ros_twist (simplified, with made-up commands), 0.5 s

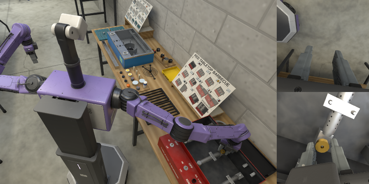R 45 -824 95, 0 -1 -100, 39 92 0, 31. L 340 460 316, 0 0 -100, 82 57 0, 40. Base. Camera -498 -361 1052, 68 8 -73, 17 -98 5

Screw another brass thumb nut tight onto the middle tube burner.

right_twist: {linear: {x: 0.000, y: 0.000, z: 0.000}, angular: {x: 0.00, y: 0.00, z: 0.99}}
right_gripper: {position: 0.031}
left_twist: {linear: {x: 0.000, y: 0.000, z: 0.000}, angular: {x: 0.00, y: 0.00, z: 0.00}}
left_gripper: {position: 0.040}
cmd_vel: {linear: {x: 0.000, y: 0.000}, angular: {z: 0.000}}
